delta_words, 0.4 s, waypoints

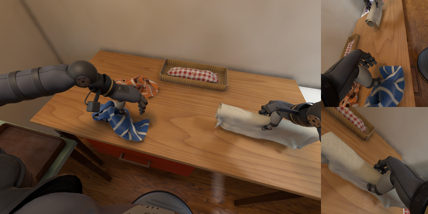R 400 456 286, 1 100 0, 25 0 97, 43, tips 17 19 124, 21 76 125, 4 76 125, -13 76 121, -27 72 109. L -105 436 314, -1 100 0, -96 -1 -27, 44, tips 14 -17 124, 21 -76 125, 4 -77 125, -12 -77 122, -28 -79 109. Base. Head 15 52. Camera 1408, 0 79 62, 100 0 0

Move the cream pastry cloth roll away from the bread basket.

R right 108 down 10 near 24 tipaway 0 close 15t501527493i500485497m500491498r500497499l500499500 L right 0t500500500i500501500m500500500r500500500l500500499 B500500500
